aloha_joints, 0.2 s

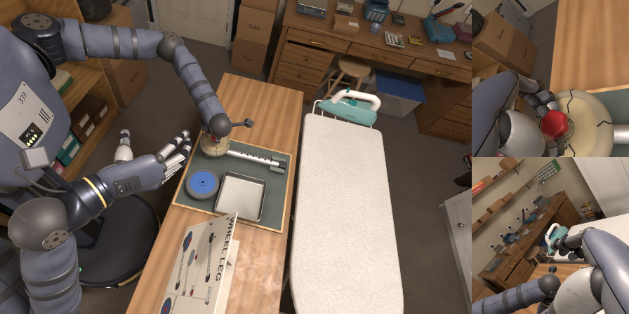R joints 40 27 -7 136 -113 76 -96, 439 -60 491, -2 96 -27, 100 4 7, 96, tips 15 -12 123, 21 106 124, 4 106 125, -13 107 122, -28 104 102. L joints 78 29 -99 80 70 -109 161, 537 250 109, 0 0 -100, 32 -95 0, 31, tips 15 -24 124, 24 -71 125, 6 -71 125, -10 -43 56, -22 -42 51. Torso joints 797. Camera 576 -346 888, 5 55 -83, 99 8 11
[1.364, 0.514, -1.726, 1.400, 1.224, -1.904, 2.810, 0.33, 0.015, -0.024, 0.124, 0.024, -0.071, 0.125, 0.006, -0.071, 0.125, -0.010, -0.043, 0.056, -0.022, -0.042, 0.051, 0.692, 0.474, -0.115, 2.365, -1.971, 1.321, -1.675, 1.00, 0.015, -0.012, 0.123, 0.021, 0.106, 0.124, 0.004, 0.106, 0.125, -0.013, 0.107, 0.122, -0.028, 0.104, 0.102, 0.797]

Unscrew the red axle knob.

[1.411, 0.584, -1.819, 1.594, 1.067, -1.786, 2.568, 0.38, 0.015, -0.021, 0.124, 0.024, -0.074, 0.125, 0.006, -0.074, 0.125, -0.011, -0.043, 0.056, -0.021, -0.042, 0.051, 0.689, 0.473, -0.115, 2.366, -1.972, 1.320, -1.677, 1.00, 0.015, -0.012, 0.123, 0.021, 0.106, 0.124, 0.004, 0.106, 0.125, -0.013, 0.107, 0.122, -0.028, 0.104, 0.102, 0.797]
